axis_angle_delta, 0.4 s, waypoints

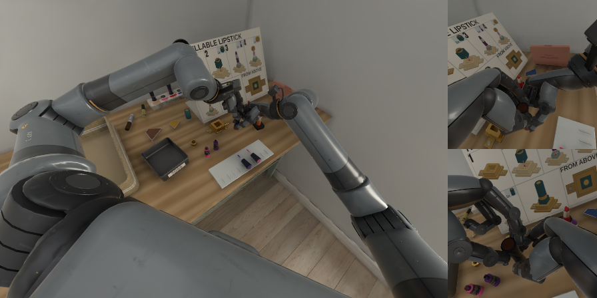R 519 127 91, -50 59 -63, 85 47 -23, 6, tips 16 30 123, 25 60 124, 6 45 64, -13 42 56. L 515 129 142, 8 -41 -91, -99 -16 -2, 15, tips 17 -31 123, 25 -62 124, 6 -62 124, -13 -40 63. Base. Head 22 54. Camera 118 27 491, 55 22 -81, 37 -93 0

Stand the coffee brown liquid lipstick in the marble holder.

right position: 0.1 0.2 0.2; rotation: 0.01 0.01 1.00 30.2; gripper: 0.0; thumb: 0.4 1.4 -0.4; index: -0.1 -1.1 -0.4; middle: 0.0 -0.1 0.0; ring: 0.0 0.1 0.0
left position: 0.2 0.1 0.2; rotation: -0.05 -0.02 -1.00 29.7; gripper: 0.0; thumb: 0.1 -1.6 -0.5; index: -0.1 0.8 -0.2; middle: 0.0 1.0 -0.4; ring: 0.0 -0.1 -0.4
base: 0.0 0.0 0.0
head: 0.1 0.0
